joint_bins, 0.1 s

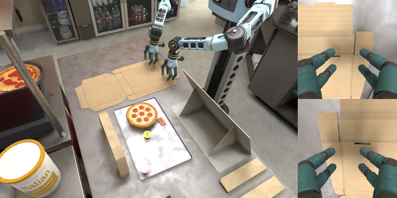R joints 65 16 -88 64 60 -72 -38, 564 -95 46, 17 -7 -98, -2 100 -7, 46, tips 19 -31 131, 19 31 131, -19 31 131, -19 -31 131. L joints 65 23 -92 76 61 -70 -31, 530 98 41, 16 2 -99, 0 100 2, 46, tips 19 31 131, 19 -31 131, -19 -31 131, -19 31 131. Torso joints 839. Base. Camera 1046 867 811, -30 -61 -73, -90 44 0

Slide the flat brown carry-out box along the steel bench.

126 126 127 125 126 131 129 105 128 128 128 128 128 128 128 128 128 128 128 128 126 124 128 121 127 130 126 105 128 128 128 128 128 128 128 128 128 128 128 128 128 128 128 128
